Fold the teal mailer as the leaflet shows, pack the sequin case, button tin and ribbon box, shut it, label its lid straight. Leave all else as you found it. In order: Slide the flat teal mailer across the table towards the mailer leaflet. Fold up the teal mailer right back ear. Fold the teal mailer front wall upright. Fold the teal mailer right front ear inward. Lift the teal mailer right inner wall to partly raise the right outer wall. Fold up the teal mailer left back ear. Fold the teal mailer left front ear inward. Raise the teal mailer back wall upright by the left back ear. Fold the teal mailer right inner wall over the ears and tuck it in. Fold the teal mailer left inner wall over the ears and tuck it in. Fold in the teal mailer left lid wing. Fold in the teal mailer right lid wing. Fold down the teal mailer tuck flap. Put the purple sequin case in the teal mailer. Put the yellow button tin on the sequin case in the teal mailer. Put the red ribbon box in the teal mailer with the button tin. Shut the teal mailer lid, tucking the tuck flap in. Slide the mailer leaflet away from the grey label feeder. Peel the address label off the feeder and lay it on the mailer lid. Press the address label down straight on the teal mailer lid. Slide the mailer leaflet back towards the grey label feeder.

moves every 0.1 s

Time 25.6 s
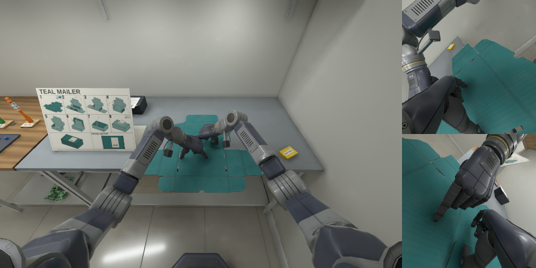C545 R506647380501598522402497518029t516516607i516578607m506544575r490540567l479539560e563608299 L491646357501600508400501497073t515514622i515395624m506456574r490460566l478461560e432617290

Re490505498 Lt501492502
Re487507497 Lt501493501
Re487506497
R502497500500500501500t501499500e488505497 Lt500493501
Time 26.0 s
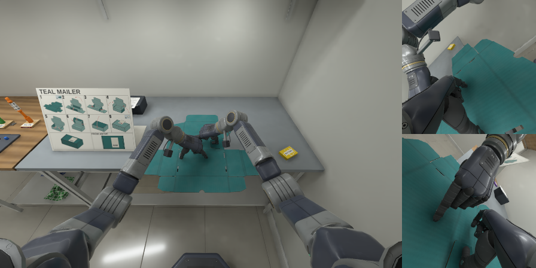C545 R506647380500598522402497518030t515515607i516578607m506544575r490540567l479539560e558611297 L490647357500600508400501497073t515514622i515395624m506456574r490460566l478461560e432617290

R513485500500500504500e497505497 L499513499t500494501
R525473500501500507500t501500500e508503497 L499514499t500493502
R535474501502502509500 L499515499i499514503
R537482498502503511500t500501500 L498516499
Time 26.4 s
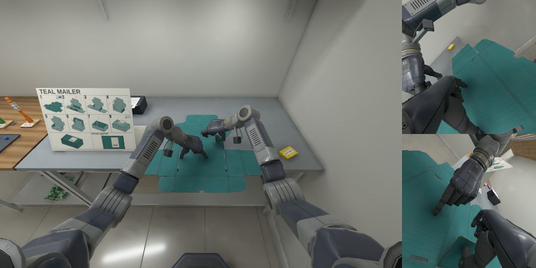C545 R515638380492597523403487519031t516515607i516578607m506544575r490540567l479539560e561613295 L491646357501600508400501497074t515515621i515396624m506456574r490460566l478461560e432617290

R531488486502505511500
R523491474502508510500 Lt500492502
R515493464502509509500
R510494459503509509500
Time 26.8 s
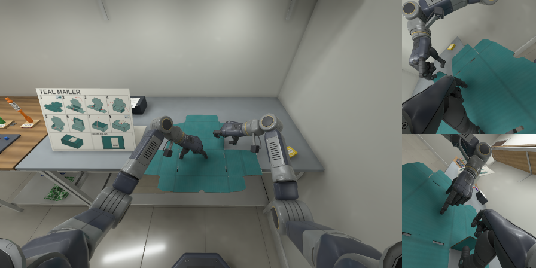C545 R526633370479593529408471528030t516516607i516578607m506544575r490540567l479539560e564623282 L490646357501600508400501498074t515515622i515396624m506456574r490460566l478461560e432617290

R504498457503508508500 L498516499
R499501456503508507500
R495504456503507506500
R494506456504507506500
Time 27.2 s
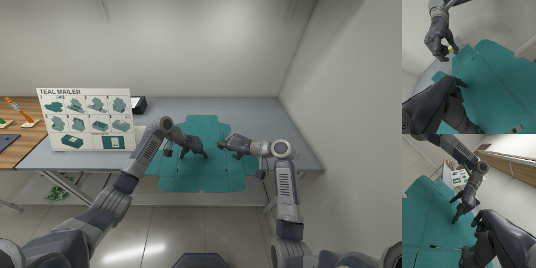C545 R526633350473589537416459537030t516516607i516578607m506544575r490540567l479539560e559634259 L491646357501600508400501497073t515514622i515395624m506456574r490460566l478461560e432617291

R493507456504507506500
R493507456504507506500
R493507456504506506500
R494508457504506506500
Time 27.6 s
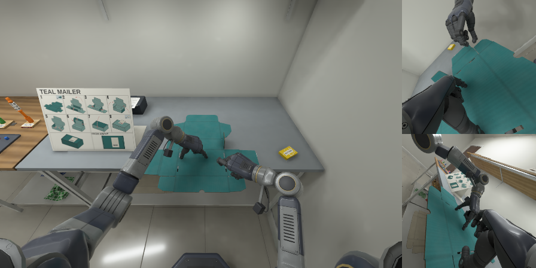C545 R524635333470584545424450542030t516516607i516578607m506544575r490540567l479539560e547636231 L491647357501600508400501497073t515514622i515395624m506456574r490460566l478461560e432617291

R494511461503506505500
R493517469502506504500
R492527482501504503500 Li501514503
R492533494500503501500e488489482
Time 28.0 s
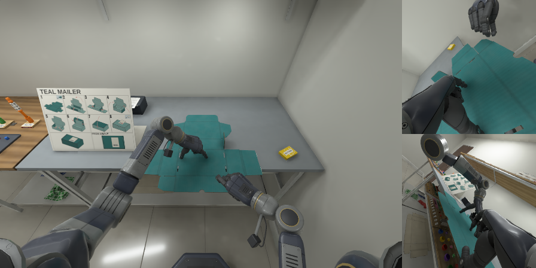C545 R521642317469579553432443546030t516516607i516578607m506544575r490540567l479539560e537627209 L491647357501600508400501497073t514514622i515395624m506456574r490460566l478461560e432617291

R491526505500502500500
R490513513
R491498516498499500500
R494485516495498499500
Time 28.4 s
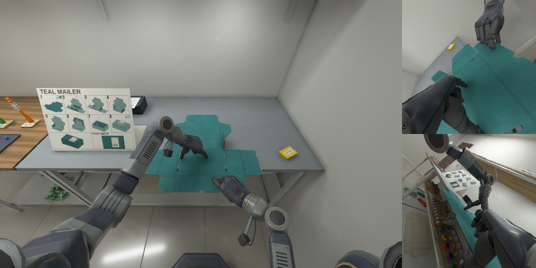C545 R517648321469579552433443547030t516516607i516578607m506544575r490540567l479539560e537628210 L491646357501600508400501497073t515514622i515395624m506456574r490460566l478461560e432617291

R496476516492497497500
R498472518489498495500t499501499
R499474523487501493500t498502499
R499479527486505492500t497502499
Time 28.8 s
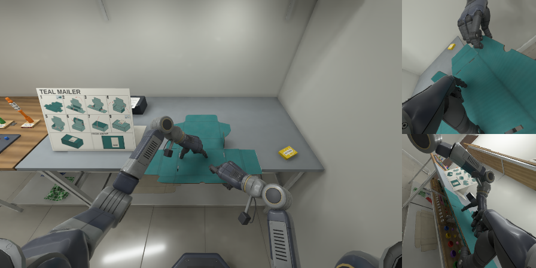C545 R516638328474589539428456554031t518514608i516578607m506544575r490540567l479539560e546635227 L490646357500600508400501497073t515514622i514395623m506456574r490460566l478461560e432617291

R500486529487507493500t496503499
R500492529489507494500t496503498 Li502514504
R501497530490508494500
R501501531492509495500
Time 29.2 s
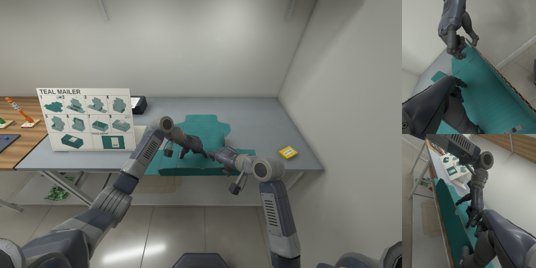C545 R516635339487596525432473568030t517516607i516578607m506544575r490540567l479539560e556636249 L490646357500600509400501497073t515514622i514395624m506456574r490460566l478461560e432617291

R502504531495510497500t497502498 Li503514503
R502507529497510498500t497502499 Lt500494501
R502511519499510499500t497501499
R502514508500509500500 Li503514504
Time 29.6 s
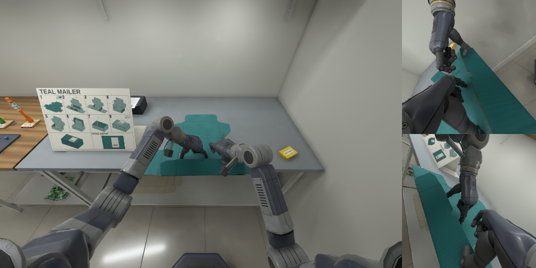C545 R517637349493598521441479578029t516517606i516578607m506544575r490540567l479539560e557634258 L491646357500600509400500496073t515514622i514395623m506456574r490460566l478461560e432617291

R502516501500505500500 Li503514504
R501517499t499498500
R501517499t500497501
R501518500t501496501 L499516498498501500500i504514504
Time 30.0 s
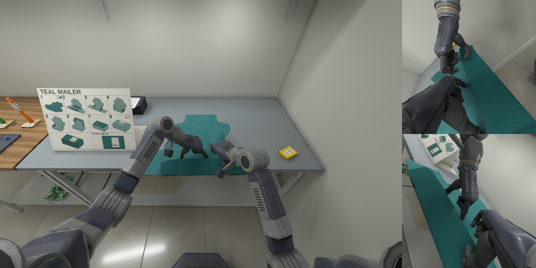C545 R518641350494597522446478581026t513520605i516578607m506544575r490540567l479539560e557635256 L490647358500600509400500496073t514514622i514395624m506456574r490460566l478461560e432617291

Rt502495502
R500514502499500500500t502494502
R500514502t502493502
hold
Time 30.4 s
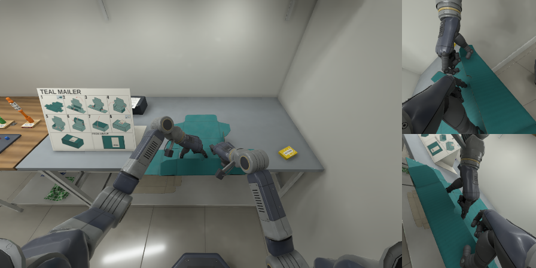C545 R518641350495597522446478581027t514518606i516578607m506544575r490540567l479539560e556635255 L491647358500600509400500496073t514514622i514395624m506456574r490460566l478461560e432617291

Rt502494501 Li505513503
Rt502495501 Lt501494501
hold
Li505514504
Rt501496501
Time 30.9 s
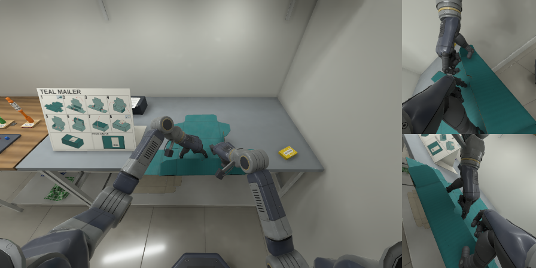C545 R518641349495597522446479582030t516515607i516578607m506544575r490540567l479539560e556635256 L491646358500600509400501496074t515514622i515395623m506456574r490460566l478461560e432617291

R500512503 Lt501494502
R500507506499498501500
R500501509
R501499509500498501500t499500500
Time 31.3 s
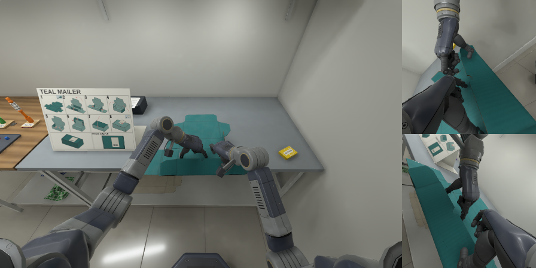C545 R518640350495598520445480581035t519511608i516578607m506544575r490540567l479539560e557635258 L491646358501600509400501496074t515515621i515396624m506456574r490460566l478461560e432617291

R501500507
R501505505t496504499
R501512503t495505499
R500517501t494506498
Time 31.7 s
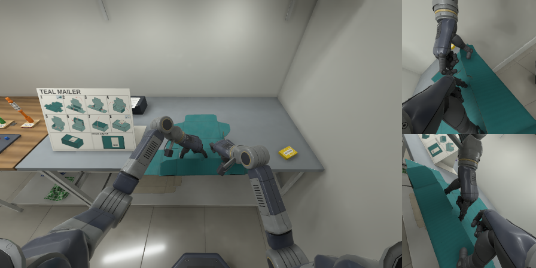C545 R518640351494598521444479581034t520511608i516578607m506544575r490540567l479539560e557635258 L491646358501600509400501496073t515515622i515396624m506456574r490460566l478461560e432617291

R500520501t494506498 L498516497
R500519501
Rt496502499 Lt502494501
hold
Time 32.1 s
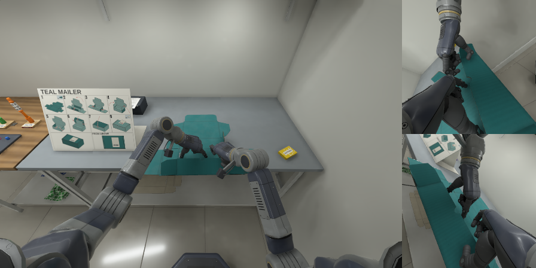C545 R518642350494598521444479581027t515518606i516578607m506544575r490540567l479539560e557635257 L490647358501600509400501496072t514514622i515396624m506456574r490460566l478461560e432618292

Rt497499500
Rt498499501 Lt503494501
Rt498498501 Lt503494502
hold
Rt498498501 Lt504493502
Rt498497501 Lt504493502
Li504512503
Lt504494501
Rt499497501
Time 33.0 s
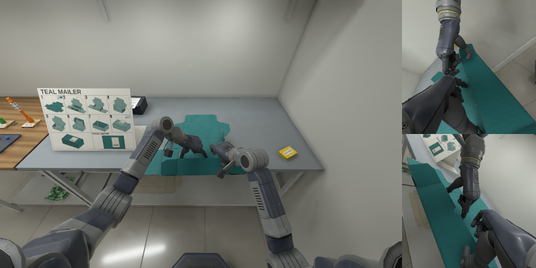C545 R518642351494597522445479581029t515517606i516578607m506544575r490540567l479539560e557635257 L490646358501600509400501496072t514514622i516396624m506456574r490460566l478461560e432618292

R501510506 L499517498
R501503508 L499518498t504495501
R501501508t499498501 L499519498
R501501507
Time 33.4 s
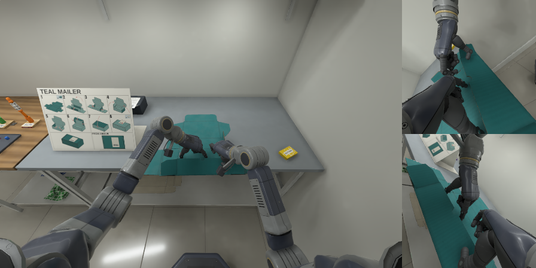C545 R518641351494598521444480581033t518513608i516578607m506544575r490540567l479539560e557635258 L490646358501600509400501496073t515514622i516396624m506456574r490460566l478461560e432617291

R501505505 Li503513503
R501511503t496503500
R501517501t495504499 Li502513503
R501521501500499500500
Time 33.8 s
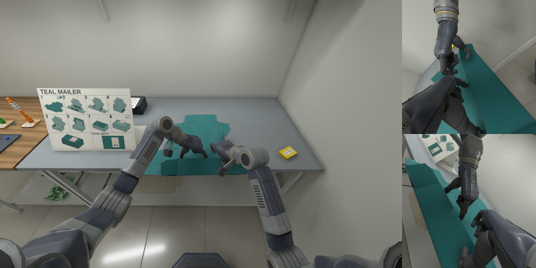C545 R518641351494597522444479580031t517515607i516578607m506544575r490540567l479539560e557635258 L490646358501600509400501496073t515514622i516396624m506456574r490460566l478461560e432617291

R500520502t495502500
R500519503
hold
Rt497498501 Lt505494501
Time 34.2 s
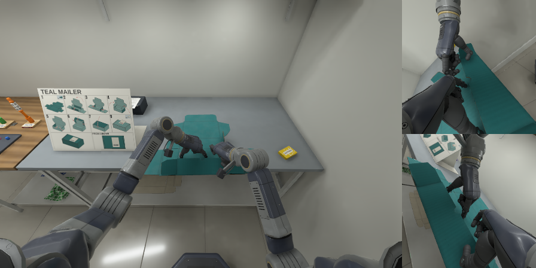C545 R518642351495597522444479580027t515519606i516578607m506544575r490540567l479539560e557635257 L490647359500600509400501496073t514514621i515396624m506456574r490460566l478461560e432617292

Rt498497502
hold
Rt498496502
Lt506495502
Rt499495502 Li504513504
R501518505
Rt499495502 Li504512503
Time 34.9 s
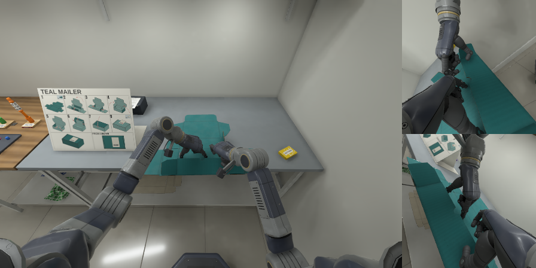C545 R518642351495597522444479580029t515517606i516578607m506544575r490540567l479539560e557635257 L491646358501600509400501497073t514514622i515397625m506456574r490460566l478461560e432617292

R501517505t499495502
R501510506
R501503507 Lt506494501i504512503
R501501507
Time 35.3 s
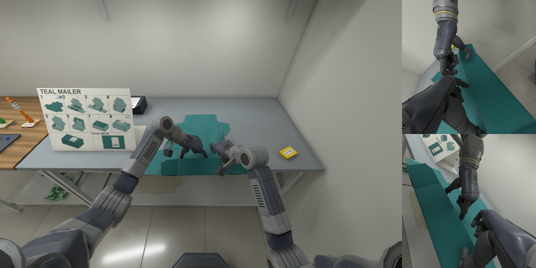C545 R518640351495598521444480580033t518513608i516578607m506544575r490540567l479539560e557635258 L491646358501600509400501497073t516514622i516396624m506456574r490460566l478461560e432617291

R502502505
R502507503t496501500 Lt506494502
R502512502t496502500 Lt504494502
R502517501t495503499
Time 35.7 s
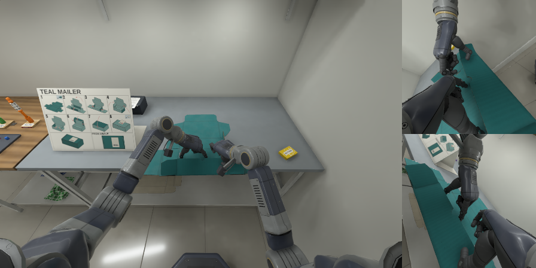C545 R518641352494597522444479580032t518513608i516578607m506544575r490540567l479539560e557635258 L491646358501600509400501497073t515515622i516397624m506456574r490460566l478461560e432617291

R501521500t495503499 L499520497498500502500
R501521501 Li503512503
hold
Li503512503
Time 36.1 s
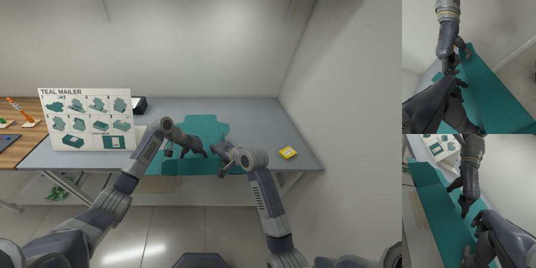C545 R518642351495597522444479580028t514518606i516578607m506544575r490540567l479539560e557635257 L491647359501600510400501496073t514514622i515396624m506456574r490460566l478461560e432618292

Rt499498501 Lt506494501
hold
Rt499497502
Rt499497502 Lt506495501
Lt504495501
Rt499496502
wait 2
R501510505t500496502
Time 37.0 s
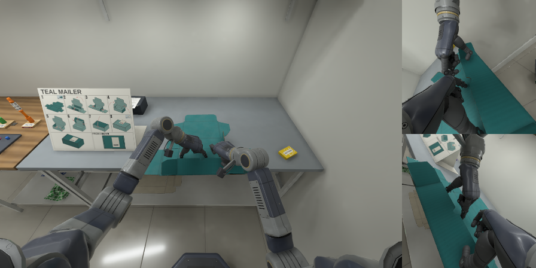C545 R518642351495597522444479580029t515517606i516578607m506544575r490540567l479539560e557635258 L491647359500600510400501496073t514514622i515396624m506456574r490460566l478461560e432618292

R501503507
R501501507t499496501
R501502505
R501507504t497500500
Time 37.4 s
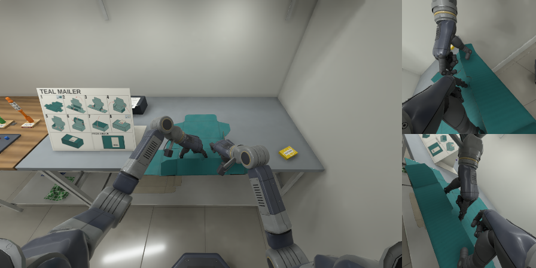C545 R518640352494598521444480580033t518512608i516578607m506544575r490540567l479539560e557635259 L491646358501600509400501497073t515514622i516396624m506456574r490460566l478461560e432617291

R501512502t496502500
R502517501t496503500
R501521500t496503500
R501520501t496502500
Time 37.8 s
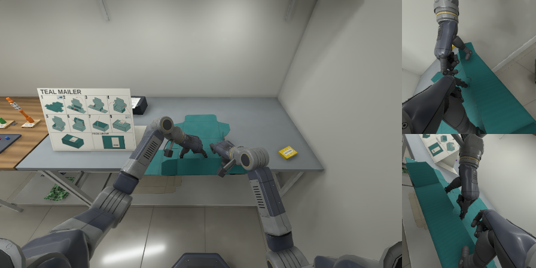C545 R518642352494597522444478580029t516516607i516578607m506544575r490540567l479539560e557635258 L490647358500600510400501496073t515514622i515396624m506456574r490460566l478461560e432618292

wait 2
R501517504t498498501
Rt498497501
hold
Rt498496502
Rt499496502
Rt499495502
hold
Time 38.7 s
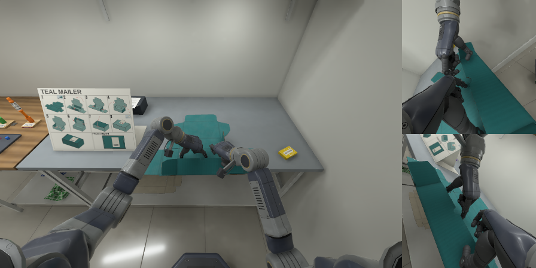C545 R518642351495597522444479580028t515518606i516578607m506544575r490540567l479539560e557635257 L491646358500600510400501496073t514514622i515396624m506456574r490460566l478461560e432618292

Rt499495502
hold
Rt500495502
Li504513503
hold
R501517503t500494502
R501507501499498501500
R500496498499496501500t499494501
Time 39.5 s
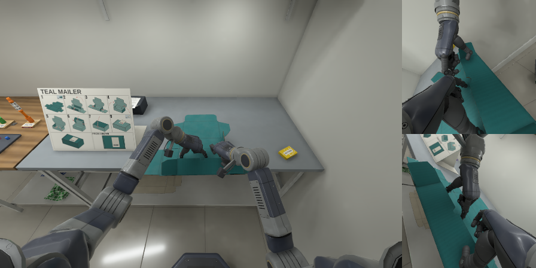C545 R518641351495598521444480580030t516515608i516578607m506544575r490540567l479539560e557635257 L491646358501600510400501496073t515514621i515396624m506456574r490460566l478461560e432618291

R499488492500491501500
R499486483501486501500 Lt503494501
R499489476502486500500t498501500
R499494472502489500500t499502500 Li502513503
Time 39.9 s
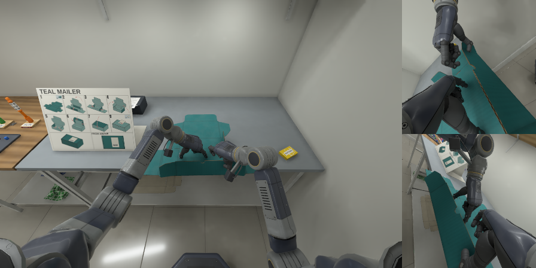C545 R517636343491597521431479570034t515511608i516578607m506544575r490540567l479539560e557635256 L490646358501600509400501497073t516514621i517396624m506456574r490460566l478461560e432617291

R499497474503491500500t500503499
R500499478504493500500t501504499 Li501513503
R500501486502496500500
hold
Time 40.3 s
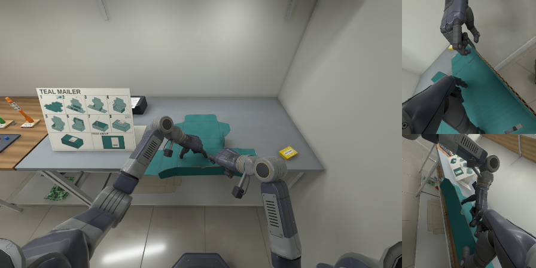C545 R517635334489596525425475561030t515516607i516578607m506544575r490540567l479539560e555636247 L491646358501600509400501497073t516514621i516396624m506456574r490460566l478461560e432617291

hold
Rt501500500 Li501513503
hold
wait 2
R500502502
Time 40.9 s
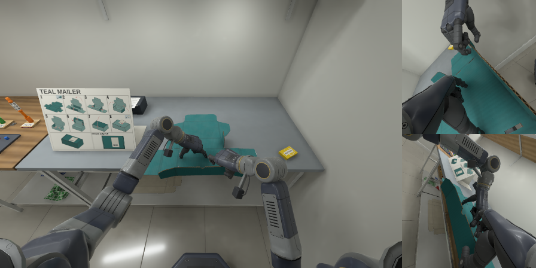C545 R517635333489596525425476561030t516516607i516578607m506544575r490540567l479539560e555636247 L491646358501600509400501497073t516514621i516396624m506456574r490460566l478461560e432617291

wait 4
Li501513503
hold
hold
hold
R495483496500499500500t499497504i499504506 L499519497
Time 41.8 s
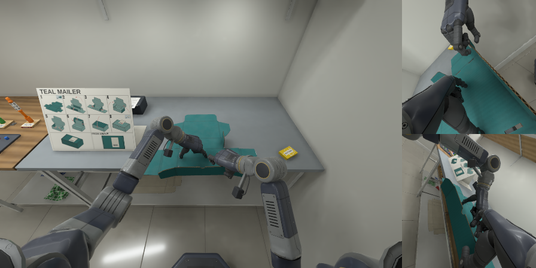C545 R517634333489596524425476561030t516516607i516578607m506544575r490540567l479539560e555636247 L491646358501600509400501497073t516514621i515396624m506456574r490460566l478461560e432617291

R492468491500498499500t499493511i499511517 L499518497498500501500
R504475490498497499500t499485516i499520517 L499517497
R520489490495497500500t500477511i501521508 L499516497
R528495490493497500500t499480504i501513500
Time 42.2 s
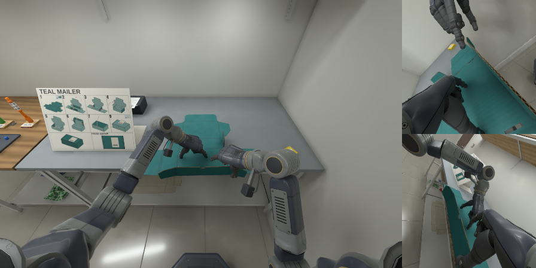C545 R521625328489597520422479559062t515496624i515602625m506544575r490540567l479539560e557635253 L491646357501600509400501497073t516514621i515396624m506456574r490460566l478461560e432617291

R529496489492496499500t501489500i501506498e512497511
R534496488491494497500t500497500
R539497487490493495500t500498500i500501500
R536500488491493493500
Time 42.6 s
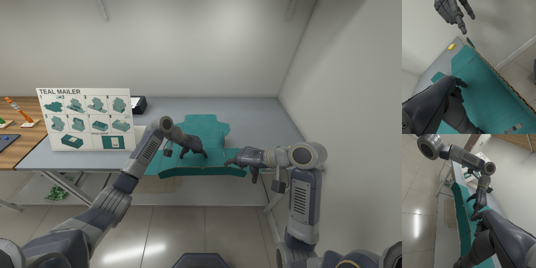C545 R536623322493600507416490554072t515488623i516606623m506544575r490540567l479539560e563634259 L490646357501600509400501497073t516514621i515396624m506456574r490460566l478461560e432617290

R531503489493492492500
R527507492494492492500e522494504
R522516498495490491500e525493500
R518524506495488490500e520494501
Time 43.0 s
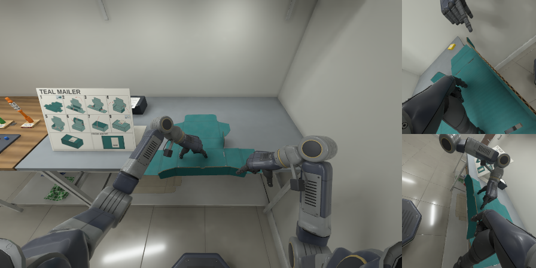C545 R548628319505600498409506541072t515488623i516606624m506544575r490540567l479539560e571631261 L490646357501600509400501497073t516514621i515396624m506456574r490460566l478461560e432617291

R512524515496489492500e520492506
R509519524497492494500e524488511
R507510530e527483516
R504502533e525481520
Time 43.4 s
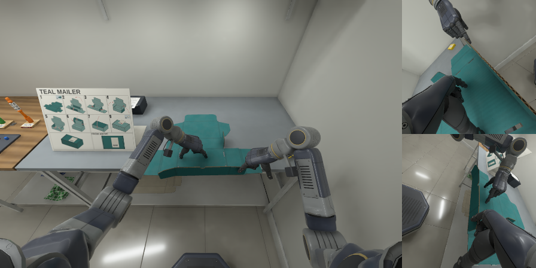C545 R552635330513599495406514532072t515488623i516605624m506544575r490540567l479539560e581625266 L490646357501600509400501497073t516514621i515396624m506456574r490460566l478461560e432617290

R494498532e514483523
R483498529501500500500
R472498521i498503498
R465498511i497512496 L499516496
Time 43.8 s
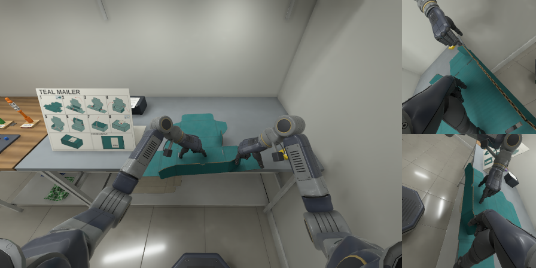C545 R545634340514599495406515531061t515488623i517584628m506544575r490540567l479539560e584619276 L490646358501600509400501496072t517514621i511398624m506456574r490460566l478461560e431617290

R462497499i496522494
R463498488i496530492
R467501479i496537489 Lt501495501i507510503
R474503476i496541486 Li508510503
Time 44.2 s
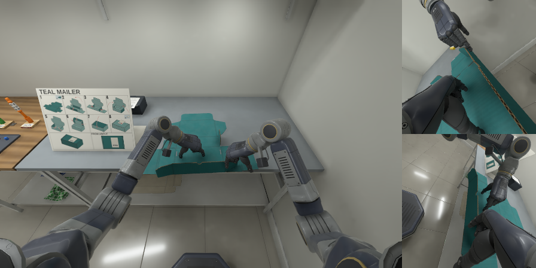C545 R532634333514599495406515531067t515488623i515595627m506544575r490540567l479539560e580622276 L489646358502600510400503496067t516513622i512406626m506456574r490460566l478461560e431618290

R482500484i498542483
R498499498i498523487 Li508503502
R516496514i499511492 Li509504502
R531493523i500504497 Li509504502
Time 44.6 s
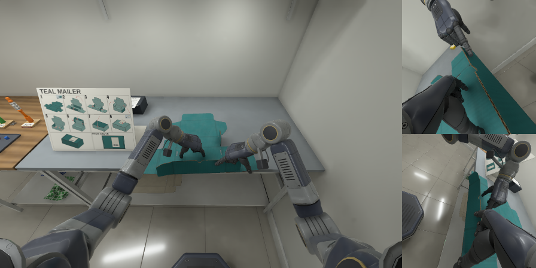C545 R535632334513599496406514531082t515487623i516624614m506544575r490540567l479539560e580622275 L490646358502600510400503496066t517511622i514405626m506456574r490460566l478461560e432617290

R540495514502502503500i498497501
R544501500504504506500i496494503 Li509503501
R543505487506506510500i496492504e504516461 L502519493497502503500
R542508481508507513500i495489505 Li507503501
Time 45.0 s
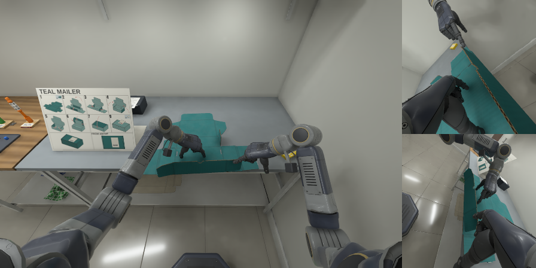C545 R552633333501600502407501537077t515488623i514614620m506544575r490540567l479539560e583624267 L490646358502600509400503495066t517511622i517404626m506456574r490460566l478461560e432618290

R538510478509507514500i499492503 Lt502497501
R537512479509508514500i501494503 L501518493i506502501
R538515482509509514500i502498501
R536517484508508513500
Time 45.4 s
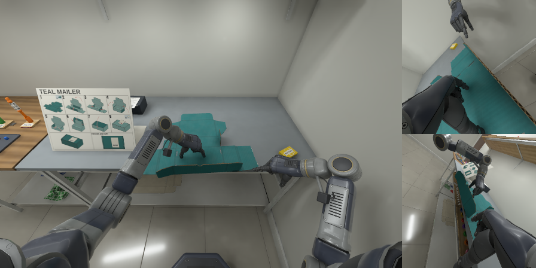C545 R568639325481597518415475546072t515488623i515606624m506544575r490540567l479539560e575632249 L490646358502600509400502495066t517511622i517404626m506456574r490460566l478461560e432617290

R528515488507507510500i501500500 Li505502500
R520512492505506507500 Li505501500
R516511494504505506500
R514512494504505506500 Li504503501
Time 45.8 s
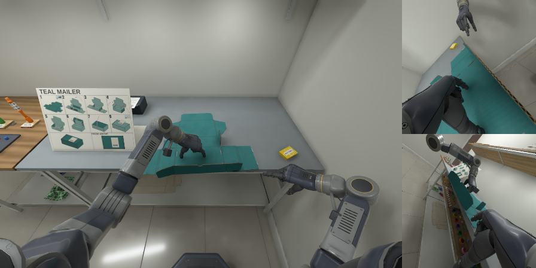C545 R577644322472592528423461550072t515488623i515606624m506544575r490540567l479539560e568634244 L490646358502600509400502495066t517511622i516403626m506456574r490460566l478461560e432617290

R509515496505506506500 Li504504502
R504517498506507506500
R502518498506507506500 Li504503501
R502520499507507507500
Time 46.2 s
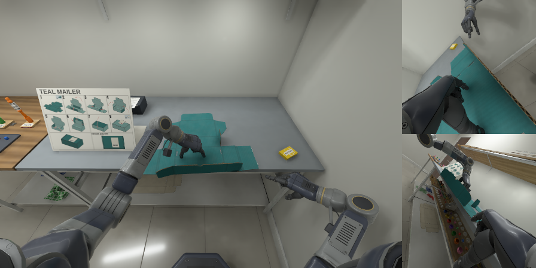C545 R578650321467586538432450553072t515488623i515606624m506544575r490540567l479539560e561636242 L490646358502600509400502496066t516511622i516404626m506456574r490460566l478461560e432617290

R499529502510506509500 Li505502500
R496534506511504509500 Li505501501
R492527512508500507500 Li505502501
R490515518505496504500
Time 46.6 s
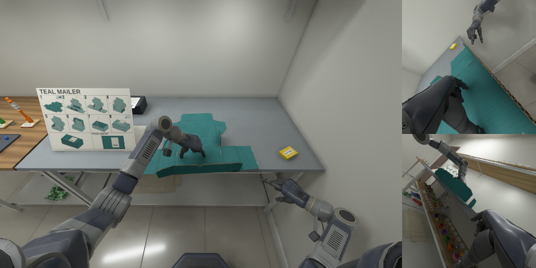C545 R576663325458575552442434548072t515488623i515606624m506544575r490540567l479539560e557636241 L490646358502600509400502496066t516511622i516404626m506456574r490460566l478461560e432617290

R488505522502493501500
R487500522501492500500
R492499513500495500500
hold
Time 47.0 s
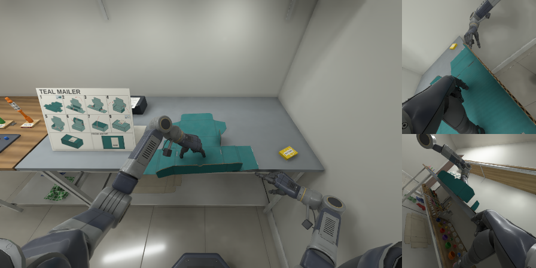C545 R571663332453574548438433541072t515488623i515606624m506544575r490540567l479539560e564635244 L490646358502600509400502496066t516511622i516404626m506456574r490460566l478461560e432617290

R500500500
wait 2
Li504501500
R501499500
Li504501501
